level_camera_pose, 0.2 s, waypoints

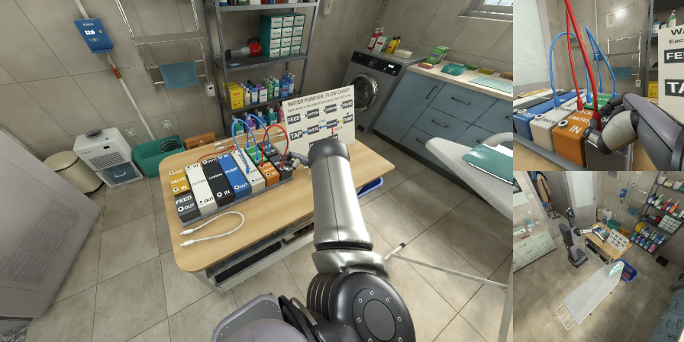R 104 527 501, -80 53 -28, -46 -24 86, 0, tips 21 31 89, 15 50 92, 5 38 53, -8 36 47. Base. Head -28 48. Camera 1374, 0 74 67, 100 0 0
R526632375420553472454476586000t500500500i500500500m500500500r500500500 B500500500 E500500

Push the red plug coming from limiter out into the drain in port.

R527632375423554465453490588001t497521484i506475480m500500499
